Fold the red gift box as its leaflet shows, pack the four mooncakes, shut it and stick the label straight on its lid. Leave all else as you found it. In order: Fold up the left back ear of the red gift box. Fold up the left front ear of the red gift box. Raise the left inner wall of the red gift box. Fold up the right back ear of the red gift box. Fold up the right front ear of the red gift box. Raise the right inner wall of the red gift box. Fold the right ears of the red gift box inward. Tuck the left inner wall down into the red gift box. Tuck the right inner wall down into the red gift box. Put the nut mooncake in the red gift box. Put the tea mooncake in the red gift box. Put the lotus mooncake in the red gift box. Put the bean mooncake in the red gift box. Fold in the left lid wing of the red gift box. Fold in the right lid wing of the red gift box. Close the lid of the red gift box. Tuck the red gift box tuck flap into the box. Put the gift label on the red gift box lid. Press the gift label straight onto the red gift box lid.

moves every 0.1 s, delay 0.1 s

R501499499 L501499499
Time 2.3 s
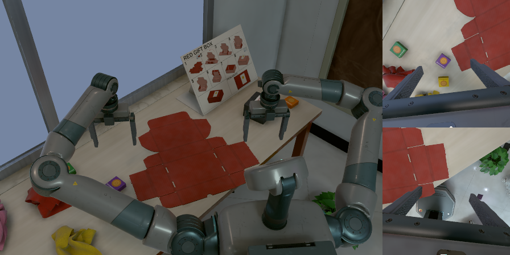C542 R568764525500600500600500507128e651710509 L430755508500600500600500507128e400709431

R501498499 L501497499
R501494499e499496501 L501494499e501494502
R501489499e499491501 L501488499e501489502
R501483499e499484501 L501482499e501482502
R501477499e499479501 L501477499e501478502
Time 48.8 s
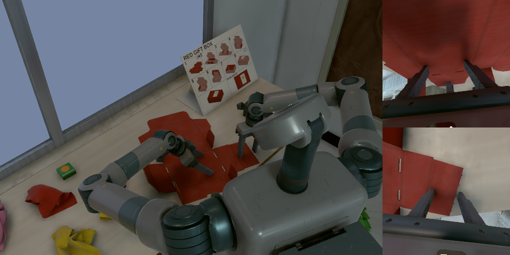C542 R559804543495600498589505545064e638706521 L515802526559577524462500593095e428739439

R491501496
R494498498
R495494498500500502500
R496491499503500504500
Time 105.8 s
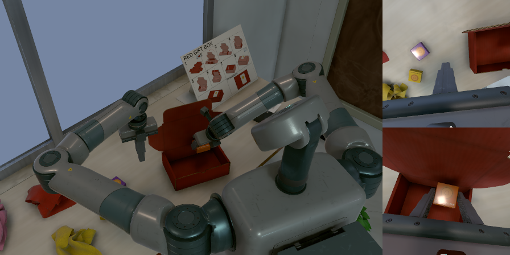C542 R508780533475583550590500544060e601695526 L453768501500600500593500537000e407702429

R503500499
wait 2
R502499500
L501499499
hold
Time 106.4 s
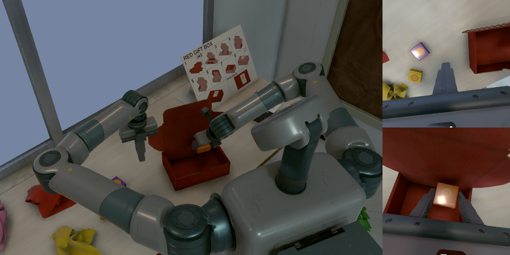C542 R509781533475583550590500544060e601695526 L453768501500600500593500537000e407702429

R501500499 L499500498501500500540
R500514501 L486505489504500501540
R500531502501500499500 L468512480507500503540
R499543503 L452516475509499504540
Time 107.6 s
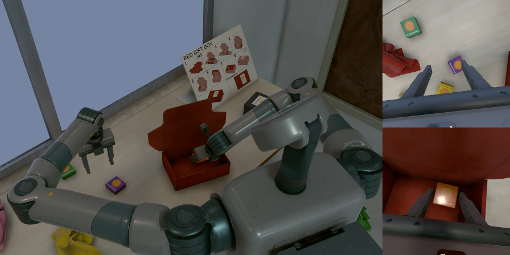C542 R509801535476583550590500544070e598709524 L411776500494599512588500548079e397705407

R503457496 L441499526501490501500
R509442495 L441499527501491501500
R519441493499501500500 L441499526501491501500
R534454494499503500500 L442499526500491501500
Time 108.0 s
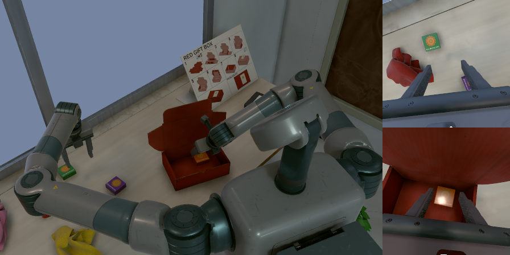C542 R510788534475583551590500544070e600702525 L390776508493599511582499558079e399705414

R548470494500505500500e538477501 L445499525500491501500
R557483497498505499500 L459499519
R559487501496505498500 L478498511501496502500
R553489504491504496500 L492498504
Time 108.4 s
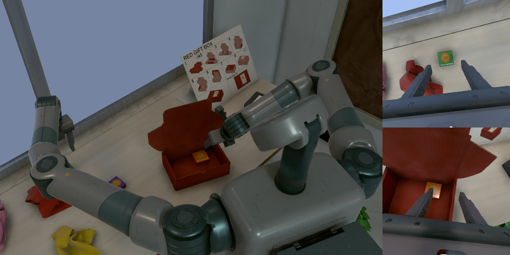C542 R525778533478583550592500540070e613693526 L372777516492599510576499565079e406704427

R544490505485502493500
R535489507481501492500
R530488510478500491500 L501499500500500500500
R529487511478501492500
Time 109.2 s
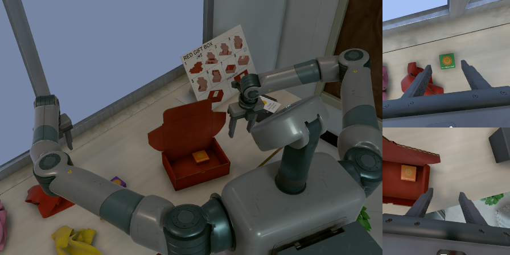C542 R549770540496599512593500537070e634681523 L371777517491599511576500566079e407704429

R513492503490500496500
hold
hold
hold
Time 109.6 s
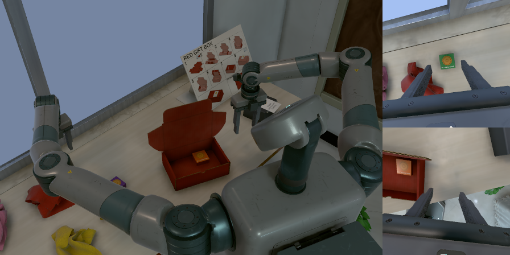C542 R553768541500600500593500537070e634679522 L371777517491599511576500566079e407704429

hold
hold
L502498499
L504497499
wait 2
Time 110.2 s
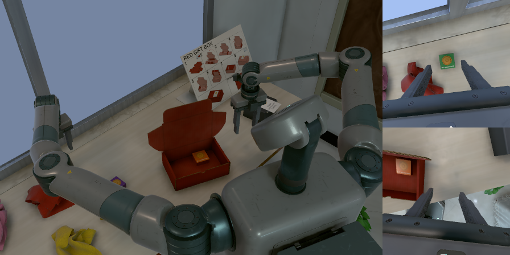C542 R553768541500600500593500537070e634678522 L371776517491599511575500566079e407704429

hold
hold
L502518498
L502538498
L502553497
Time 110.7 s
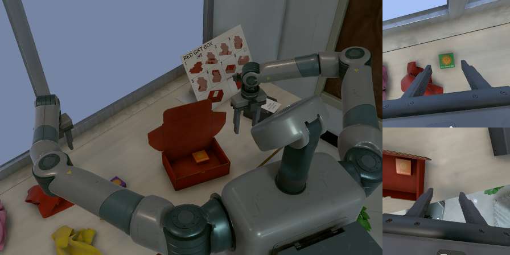C542 R553768541500600500593500537070e634678522 L372777517491599511575500566079e407704429

L501554498
L501550499e518524515
L501543498
R501499499 L502528498
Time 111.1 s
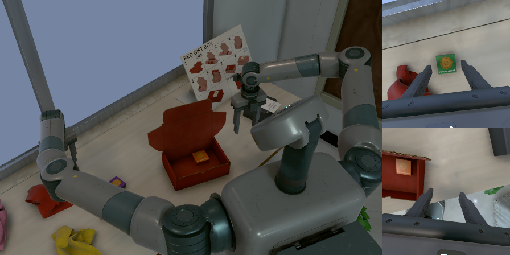C542 R553768541501600500593499537070e634678522 L372795516491599510576500566079e410713431

L502514498
hold
hold
hold
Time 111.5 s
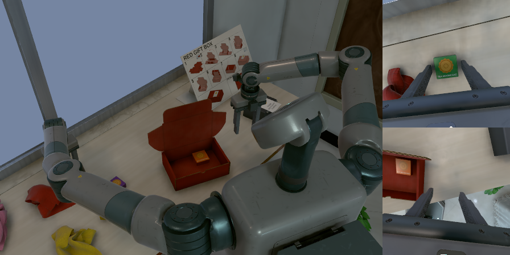C542 R553768541501600500593499537070e633678523 L372803516491599511575500566079e412716433

L501498498500500500497
hold
L501498499500500500497
hold
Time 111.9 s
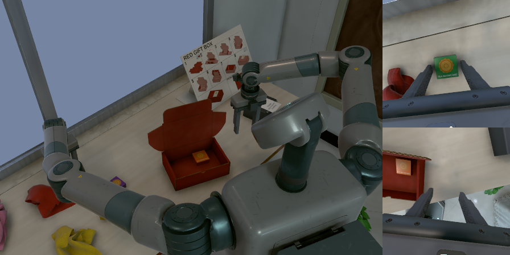C542 R553768541500600500593500537070e633678523 L372803516491599510576500566073e412716433

L502499499500500500497
hold
L501499498500500500497
hold
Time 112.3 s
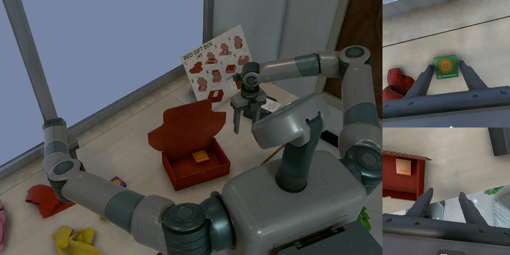C542 R553768541500600500593500537070e633678523 L372803516491599510576500566067e413716433

L501498498500500500497
hold
L502498499500500500497
hold
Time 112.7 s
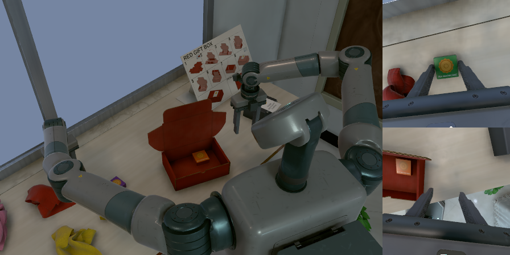C542 R553768541500600500593500537070e633678523 L372803516491599510576500566061e413716433

L502498499500500500497
hold
L501498498501500501497
hold
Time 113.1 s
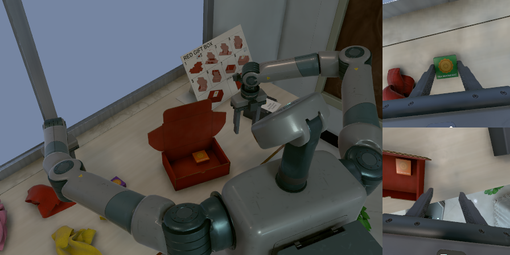C542 R553768541500600500593500537070e633678523 L372803516491599510576500566057e413716433

hold
hold
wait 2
L501476499
L502453498
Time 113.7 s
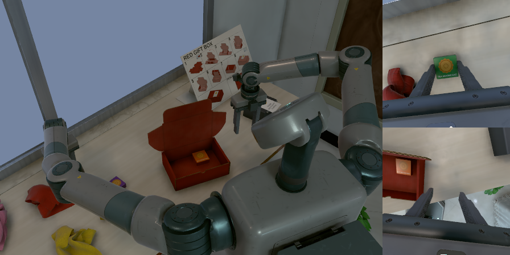C542 R553768541500600500593500537070e633678523 L372803516490599511576500566057e412716432

L508435496500501500500
L518435491
L534448484500504499500
L549464478500508499500
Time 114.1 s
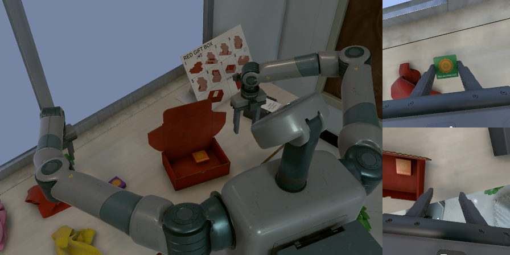C542 R553768541501600500593500537070e633678523 L374786515490599511576500565057e406708427

L560480473499510499500
L565490471499510500500
L566495471499510499500
L567496470500510499500
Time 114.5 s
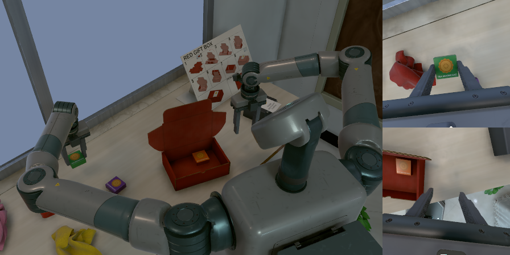C542 R553768541500600500593500537070e633678523 L391777508491599512582500558057e400704414

L567496470500510499500
L568497471500510499500
L568498473499510499500
L569499477499510499500
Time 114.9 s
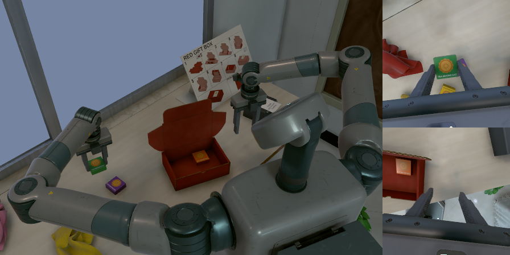C542 R553768541501600500593500537070e633678523 L413775499492599513588500548057e397704407

L570500485499508499500
L572501495499507499500
L571502506
L570503515e523507548
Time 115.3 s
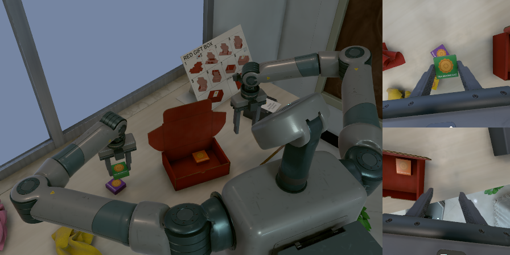C542 R553768541501600500593499537070e633678523 L436775493494599513592501539057e398706410

L567504522
L566504526
L564505529500500499500
L563505531
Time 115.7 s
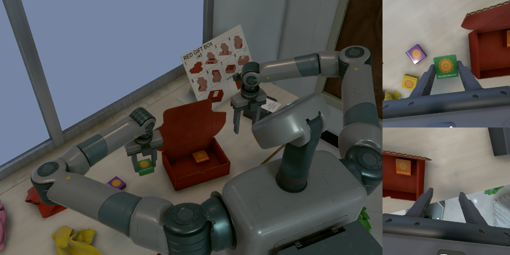C542 R553768541501600500593499537070e633678523 L458777500494599513593501538057e407708427

L559506536
L557506540
L554507544
L549506543
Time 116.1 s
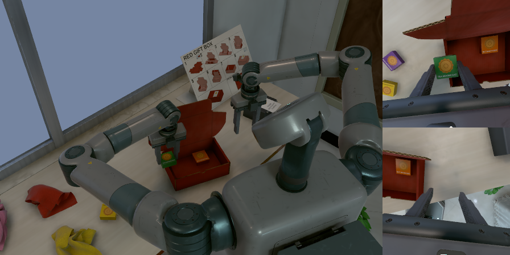C542 R553768541501600500593499537070e633678523 L478779513495599512593500538057e421711445

L534504531
L518501516
hold
hold
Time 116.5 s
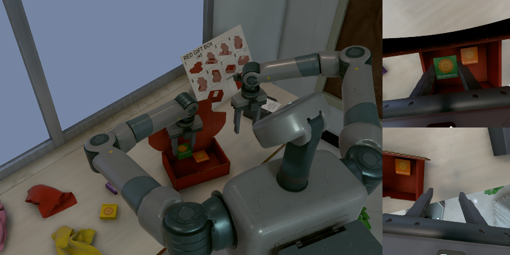C542 R554768542500600500593500537070e633678523 L491781525495599512593500538057e434713456

hold
hold
hold
hold
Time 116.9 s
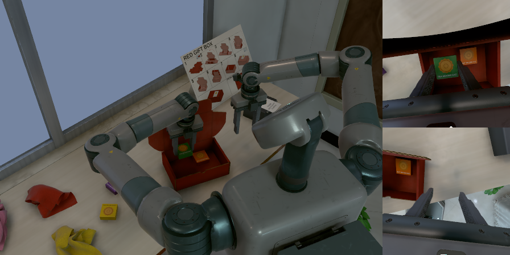C542 R553768541500600500593500537070e633678523 L491781525495599513593500537057e434713456

L499499499
L498499499
hold
hold
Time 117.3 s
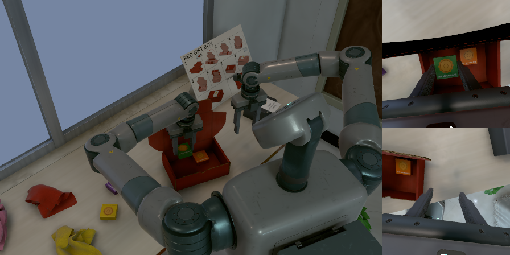C542 R553768541500600500593500537070e633678523 L491781525495599513593500537057e434713456

hold
L499517500
L498533502
L498545503
L498545503
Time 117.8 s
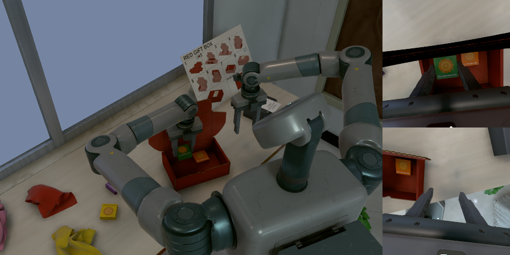C542 R554768541500600500593500537070e633678523 L491786525495599513593500537057e434715456

L499538502
L500530500
L500517499
L500508499501500500511
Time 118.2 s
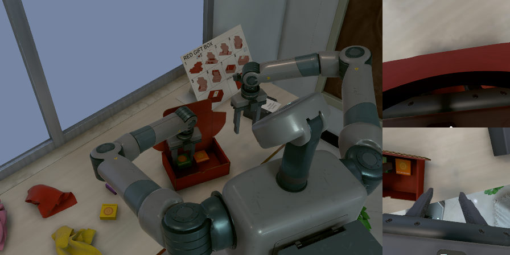C542 R553768542500600500593500537070e633678523 L490800527495599512593500538057e437722455

hold
hold
hold
L500495498
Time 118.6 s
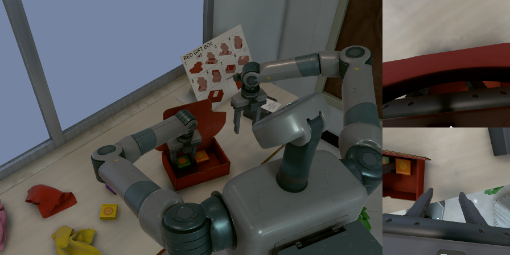C542 R553768541500600500593500537070e633678523 L490802527495599513593500537068e437723455

L501475496
L500453494
L495439488
L486439479
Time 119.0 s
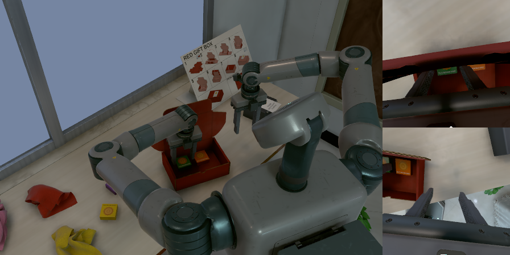C542 R553768542500600500593500537070e633678523 L491793526495599513593500538068e436720455

L473454467
L461470457
L451484452499502500500
L447491450499504500510
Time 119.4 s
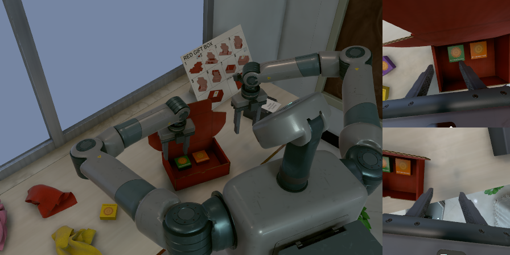C542 R554768541500600500593500537070e633678523 L482778515495599514593500537068e425711449

L445495451499508500500
L444497453499510500500
L444498454499512500500
L444499455499513500500
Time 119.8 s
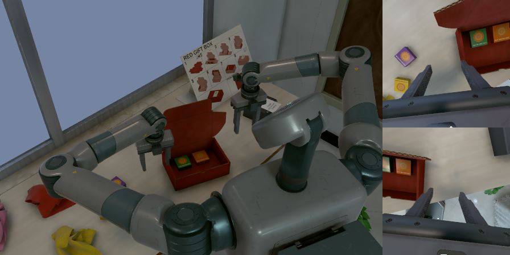C542 R553768541500600500593500537070e633678523 L463777499496599514596500529078e409708430

L443499454499513500500
L443499455500513500500
L443498455500512501500
L444499455500512501500
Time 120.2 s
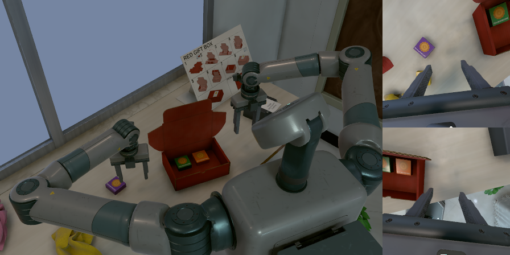C542 R553768541500600500593500537070e633678523 L444777484499599514599499514078e397706408

L444499455500512501500
L447499457500512500500
L463499469500509500500
L481499483
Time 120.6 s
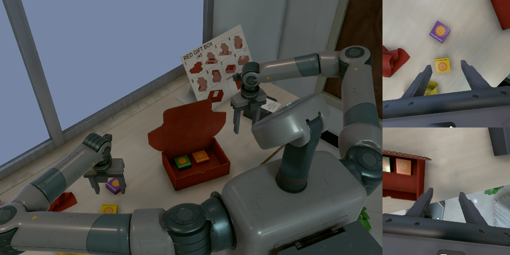C542 R553768541500600500593500537070e633678523 L426777469500599515600500500078e392702384

hold
hold
hold
hold
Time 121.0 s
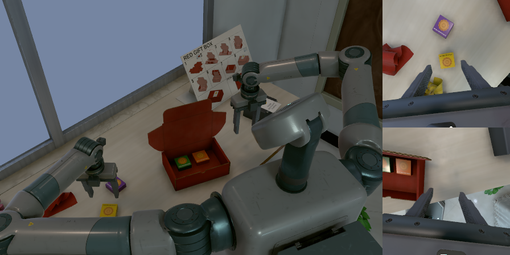C542 R553768541501600500593500537070e633678523 L423777467501599515600500497078e391701378

hold
L501498499
hold
L502498500
hold
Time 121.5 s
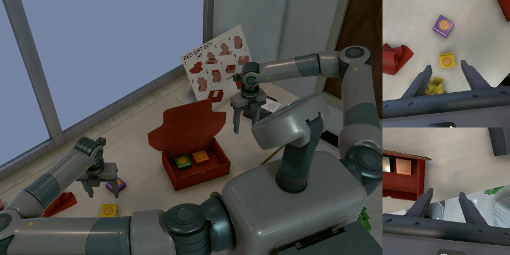C542 R553768541501600500593499537070e633678523 L423777467500599514600500497078e391701378

hold
hold
L501519500
L502538500499499500500
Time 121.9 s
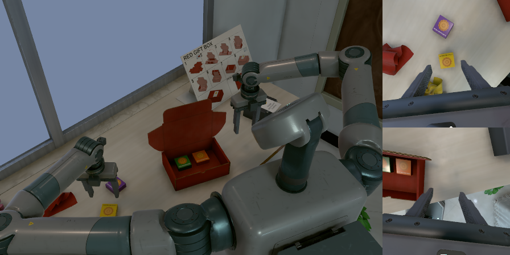C542 R553768541501600500593499537070e633678523 L423777467500599515600500497078e391701378

L502553500499498500500
L502554500
L501549500e504518510
L501542499
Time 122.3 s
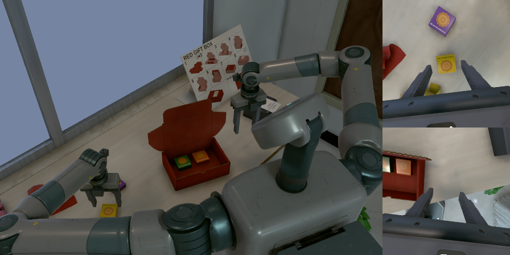C542 R553768541501600500593499537070e633678523 L423793467500599513600500499078e392707380

L501528499
hold
hold
hold
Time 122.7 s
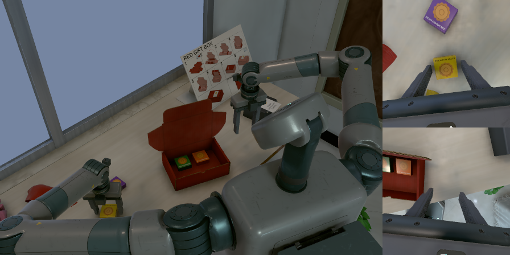C542 R553768541501600500593499537070e633678523 L423803467500599514600500499078e393711382

hold
L501499499500500500497
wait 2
L501499500500500500497
hold
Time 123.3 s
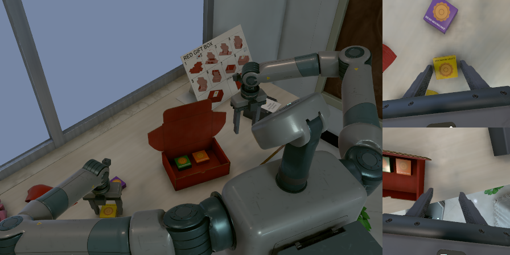C542 R553768541501600500593499537070e633678523 L423803467500599514600500499075e393711382

L501499500500500500497
hold
L501498499500500500497
hold
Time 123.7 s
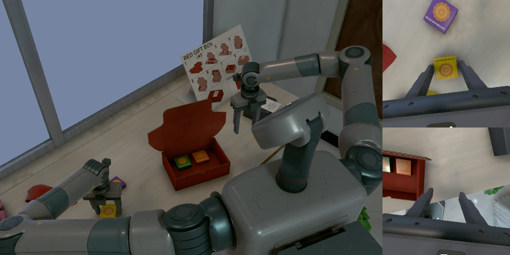C542 R553768541501600500593499537070e633678523 L423803467500599513600500499069e393711382

L501498499500500501497
hold
L501499499500500500497
hold
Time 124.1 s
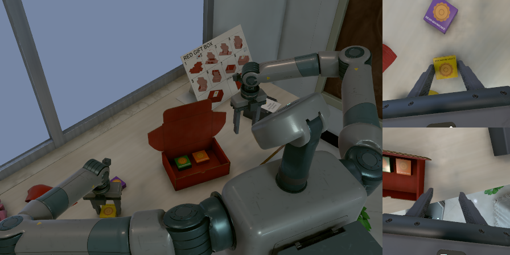C542 R553768541501600500593499537070e633678523 L423803467500599513600500499063e393711382

L500499499500500500497
hold
L501499500500500500497
hold
